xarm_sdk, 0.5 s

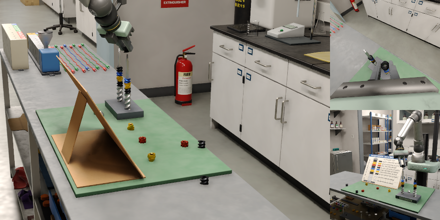R 646 88 269, 52 44 -73, 65 -76 0, 22. Base. Camera 97 -1694 661, 35 88 -32, 93 -36 1
arm.set_servo_cartesian([645.6, 87.7, 268.6, -179.9, -43.1, 40.4])
arm.set_gripper_position(168)
base.move(0.0, 0.0, 0.0)

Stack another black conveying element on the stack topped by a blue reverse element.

arm.set_servo_cartesian([649.1, 91.0, 237.7, -179.9, -43.3, 40.6])
arm.set_gripper_position(0)
base.move(0.0, -0.1, 0.0)
